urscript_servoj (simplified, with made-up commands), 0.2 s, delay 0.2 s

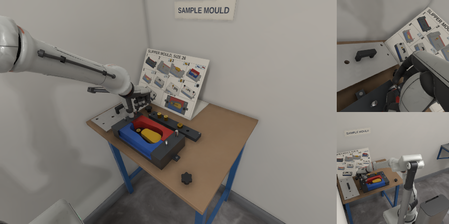R joints -21 8 117 16 19 -32, 593 250 64, 5 2 -100, 86 50 5, 12, tips 24 42 154, 25 89 156, 9 63 96, -14 59 84, -31 57 76. Torso joints 386. Base. Camera 226 -292 525, 60 54 -59, 64 -77 -6
servoj([-0.3638, 0.1343, 2.0464, 0.2806, 0.3310, -0.5585])
rq_move(232)
set_thumb([0.024, 0.042, 0.154])
set_index([0.025, 0.089, 0.156])
set_middle([0.009, 0.063, 0.096])
set_ring([-0.014, 0.059, 0.084])
set_little([-0.031, 0.057, 0.076])
set_torso([0.386])
set_base([0.000, 0.000, 0.0000])

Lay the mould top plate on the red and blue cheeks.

servoj([-0.3629, 0.0877, 2.0040, 0.1736, 0.4292, -0.4978])
rq_move(235)
set_thumb([0.024, 0.044, 0.155])
set_index([0.024, 0.090, 0.156])
set_middle([0.009, 0.062, 0.104])
set_ring([-0.014, 0.057, 0.092])
set_little([-0.030, 0.056, 0.082])
